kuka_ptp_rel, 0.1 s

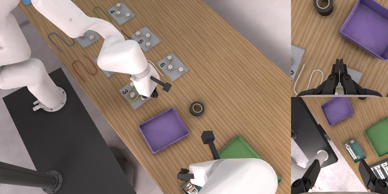R joints 33 -40 -23 128 -3 89 -45, 342 -288 1093, -5 19 -98, 87 -48 -14, 89. L joints 111 -18 -80 146 -18 18 -18, 430 58 875, 19 -35 -92, -88 -47 0, 1. Camera 170 -253 1808, 22 31 -92, 83 -55 2

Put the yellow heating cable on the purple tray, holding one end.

R: PTP_REL {A1 -0.01, A2 -0.05, A3 -0.01, A4 0.03, A5 -0.01, A6 0.01, A7 -0.02}
L: PTP_REL {A1 -5.90, A2 -3.87, A3 6.57, A4 0.13, A5 -2.41, A6 4.40, A7 2.96}
L: GRIP(0.2)
